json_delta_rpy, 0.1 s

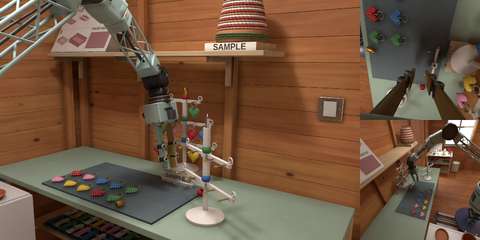R 920 23 118, -2 -23 -97, 100 0 -2, 36. Base. Camera -80 -737 510, 80 57 -17, 58 -81 1

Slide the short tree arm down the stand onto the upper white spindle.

{"arm": {"position": {"x": 15.4, "y": 2.2, "z": -9.2}, "rotation": {"roll": -0.3, "pitch": 0.0, "yaw": -0.1}}}
